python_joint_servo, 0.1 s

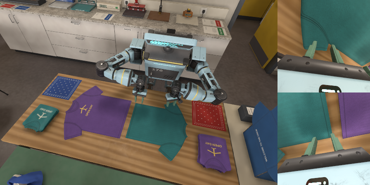R joints 117 44 -100 136 72 -84 95, 376 -155 860, 16 0 -99, -1 -100 0, 45. L joints 101 34 -80 129 79 -99 117, 362 107 875, 1 0 -100, 39 -92 0, 45. Torso joints 389. Base. Camera 1175 -28 1865, -66 -11 -74, -20 98 4
right.servo_j([2.035, 0.759, -1.746, 2.372, 1.250, -1.465, 1.656])
right.gripper.move(0.045)
left.servo_j([1.768, 0.589, -1.395, 2.260, 1.371, -1.734, 2.038])
left.gripper.move(0.045)
torso.move(0.389)
base.move(0.000, 0.000, 0.000)

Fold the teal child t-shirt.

right.servo_j([2.021, 0.752, -1.758, 2.375, 1.216, -1.461, 1.671])
left.servo_j([1.740, 0.632, -1.432, 2.362, 1.344, -1.718, 2.170])
